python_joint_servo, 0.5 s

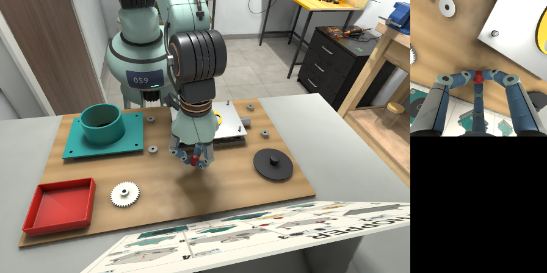R joints -13 42 75 -2 55 -79, 575 141 52, 0 0 -100, -6 100 0, 15, tips 0 -15 146, 13 8 146, -14 8 147. Torso joints 273. Base. Camera 915 94 470, -69 14 -71, 15 99 5
arm.servo_j([-0.235, 0.738, 1.302, -0.039, 0.966, -1.377])
arm.gripper.move(0.015)
arm.move_thumb(0.000, -0.015, 0.146)
arm.move_index(0.013, 0.008, 0.146)
arm.move_middle(-0.014, 0.008, 0.147)
torso.move(0.273)
base.move(0.000, 0.000, 0.000)

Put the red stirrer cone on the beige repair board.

arm.servo_j([-0.233, 0.779, 1.305, -0.044, 0.913, -1.374])
arm.gripper.move(0.016)
arm.move_thumb(0.000, -0.017, 0.146)
arm.move_index(0.015, 0.009, 0.146)
arm.move_middle(-0.016, 0.009, 0.147)
